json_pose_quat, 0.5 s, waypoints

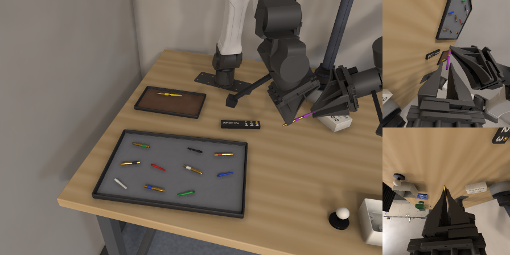R 319 -47 914, -19 50 -85, -84 -53 -12, 5. L 282 10 931, 29 -85 -45, 31 -36 88, 16. Camera 958 11 1398, -69 -33 -64, -43 90 0
{"right": {"position": [0.319, -0.047, 0.914], "rotation": [0.182, -0.850, 0.448, 0.209], "gripper": 0.005}, "left": {"position": [0.282, 0.010, 0.931], "rotation": [0.523, 0.824, 0.213, 0.040], "gripper": 0.016}}

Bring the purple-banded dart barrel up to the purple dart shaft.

{"right": {"rotation": [0.185, -0.847, 0.450, 0.215], "gripper": 0.001}, "left": {"position": [0.280, 0.009, 0.934], "rotation": [0.552, 0.564, 0.585, -0.191]}}
